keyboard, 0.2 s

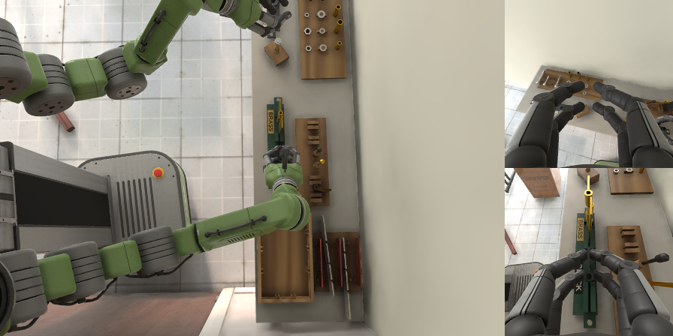R 75 1191 200, -1 77 64, 100 -1 3, 0, tips 18 -6 146, 18 6 146, -18 10 146, -18 -11 146. L 57 939 479, 71 69 17, 22 1 -98, 11, tips 18 13 146, 18 -14 147, -18 -14 146, -18 14 146. Camera 1261, 0 99 14, 100 0 0

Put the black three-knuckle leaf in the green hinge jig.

R> f5
